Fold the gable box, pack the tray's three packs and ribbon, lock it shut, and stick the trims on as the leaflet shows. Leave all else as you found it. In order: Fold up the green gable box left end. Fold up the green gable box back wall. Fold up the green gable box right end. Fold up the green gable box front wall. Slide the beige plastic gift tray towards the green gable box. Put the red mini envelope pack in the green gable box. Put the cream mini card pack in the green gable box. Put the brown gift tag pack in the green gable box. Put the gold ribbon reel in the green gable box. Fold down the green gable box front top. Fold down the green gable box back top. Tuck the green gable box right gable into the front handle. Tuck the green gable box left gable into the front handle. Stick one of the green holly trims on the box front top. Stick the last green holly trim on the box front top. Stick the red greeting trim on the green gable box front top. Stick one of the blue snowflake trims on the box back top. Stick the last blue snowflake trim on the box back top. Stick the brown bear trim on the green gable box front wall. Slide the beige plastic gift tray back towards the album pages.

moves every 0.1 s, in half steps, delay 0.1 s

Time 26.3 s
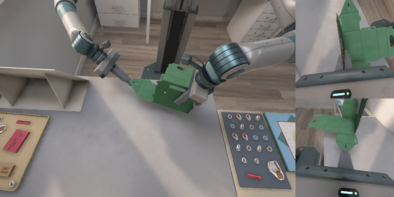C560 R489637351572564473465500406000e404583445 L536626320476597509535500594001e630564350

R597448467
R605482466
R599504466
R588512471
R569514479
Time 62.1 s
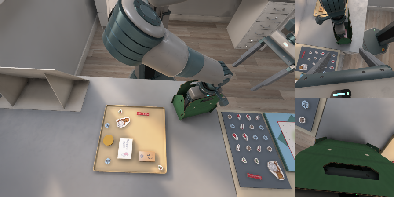C560 R565656329500600500404500473099e494543316 L604611342459591489474500597120e677561421

R498350502e476400500
R498342502
R494340501
R482346498
R445370487
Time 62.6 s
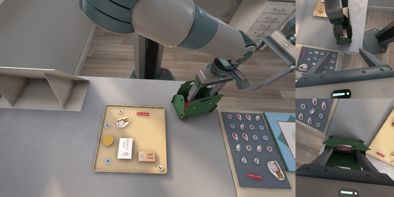C560 R564627329500600500404500474099e488524316 L604611342459591489474500597120e677561421

R405400472500498500500e390444507
R375438450500484500500e364470508
R364466433500468500500e356492510
R361486422502452502500e363512514
R364498415502444502500e369518519
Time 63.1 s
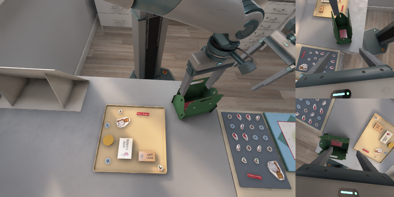C560 R547608322501600499406501467099e466512318 L604611342459591489474500597120e677561421

R368510413500440502500
R372524413500438500500
R376546416498436502500
R381568422498436502500
R392588429498438502500e439556515
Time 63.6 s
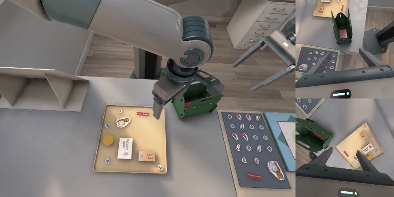C560 R520611304501600501428501431099e440518323 L604611342459591489474500597120e677561421

R400602432498438500500e453556512
R406608436498440500500
R409612440498440500500
R411612439498442500500
R413608443498444500500
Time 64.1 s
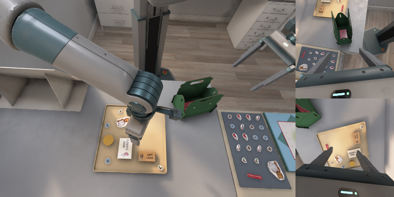C560 R499631290500600500464501407099e429530326 L604611342459591489474500597120e677561421

R425592450498450500500
R442570461498460500500
R466542477498476500500
hold
hold
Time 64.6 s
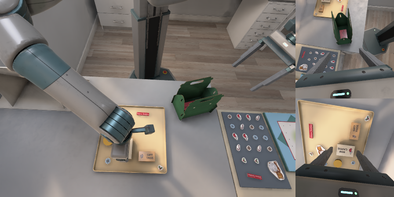C560 R484650280500600501497501400099e426540327 L604611342459591489474500597120e677561421

hold
R500496502
hold
hold
hold
R502496504
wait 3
R504512502
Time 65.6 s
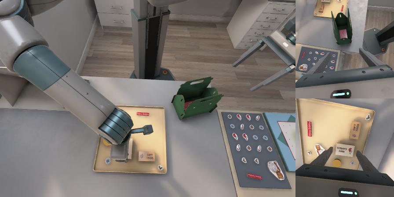C560 R484650279500600500498500400099e426540327 L604611342459591489474500597120e677561421

R504524502
R504534502e521516490
R504534502e525516488
R502532504
R502528502
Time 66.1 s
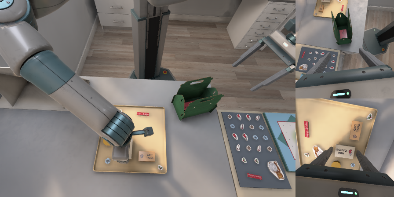C560 R484655279500600500498500400099e428542326 L604611342459591489474500597120e677561421

R498518502
R500508502
hold
hold
R500498504500500500482
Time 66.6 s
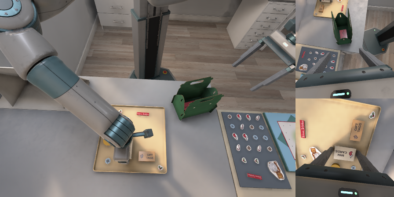C560 R484659279500600500498500400099e430544325 L604611342459591489474500597120e677561421

hold
hold
R500498502
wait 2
R502474504
R509448507500502500500
R528416520500514500500
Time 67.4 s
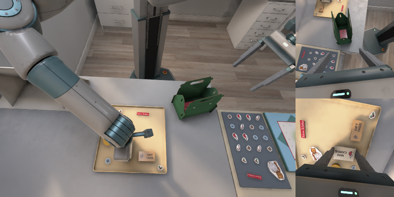C560 R484659279500600500498500400084e430544325 L604611342459591489474500597120e677561421

R549398532500530500500
R572386546500542500500e515444493
R585380553500548500500e523442490
R591376558502550500500e535434487
R591376560502552500500e539440487
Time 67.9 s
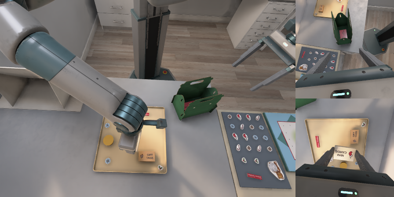C560 R495639285500600499478499403084e429534326 L604611342459591489474500597120e677561421

R594378562502552500500e547438486
R598384566502554500500
R606398571500556500500
R617418578500556500500
R628448583500556500500e610460472
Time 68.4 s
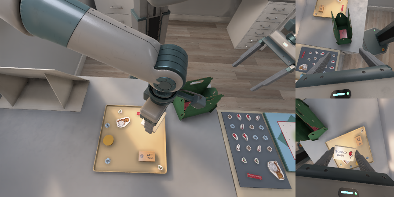C560 R517613299501600499440500420084e440519322 L604611342459591489474500597120e677561421

R634474587502554500500e624470471
R636494589502554500500e636478474
R636504591502554500500e643486480
R636510589500552500500e645494486
R632510585500550498500e644496494
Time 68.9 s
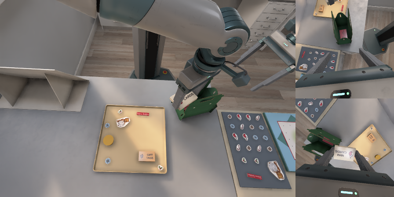C560 R542609315499600500416500446084e461514318 L604611342459591489474500597120e677561421

R613508573500542498500
R587506559500534498500
R551502538
R524500520500510498500
hold
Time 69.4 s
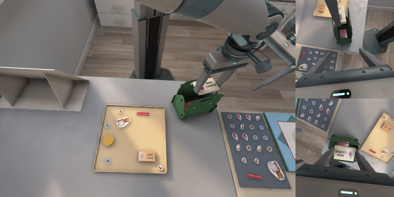C560 R564611329500600500404499472084e485513318 L605611342459591489474500597120e677561421

hold
hold
hold
hold
hold
R496500500
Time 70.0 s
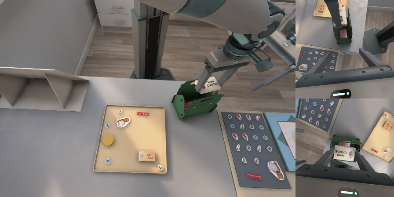C560 R565611329500600500404500474084e486513318 L604611342459591489474500597120e677561421

hold
hold
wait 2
R498526502
R498556502
R496598502
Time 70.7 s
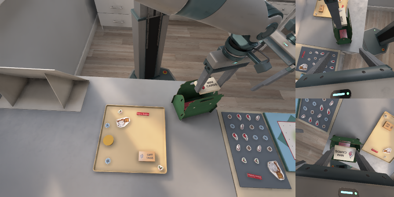C560 R565613329500600500404500474084e486514318 L604611342459591489474500597120e677561421

R498624500
R498642500e529592491
R498646502e532594495
R498638504
R498624502
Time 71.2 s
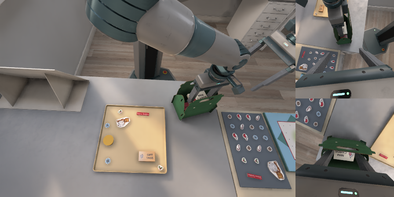C560 R565640329500600500404500474084e491529316 L604611342459591489474500597120e677561421

R498596502
R498568502
R498538502
R498516502500500500514
R498504502500500500509
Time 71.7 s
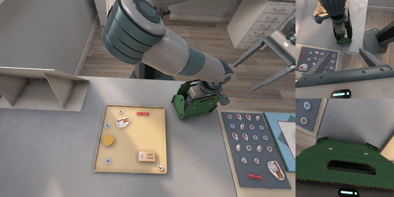C560 R565657329500600500404500473084e494543316 L604611342459591489474500597120e677561421

hold
hold
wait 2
R498470500
R498438500e494456497
R498394500
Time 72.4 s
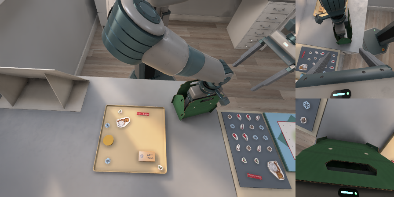C560 R565656329500600500404500473093e494543316 L604611342459591489474500597120e677561421

R498366502
R498346502
R496340502e472398506
R482342498
R463352491
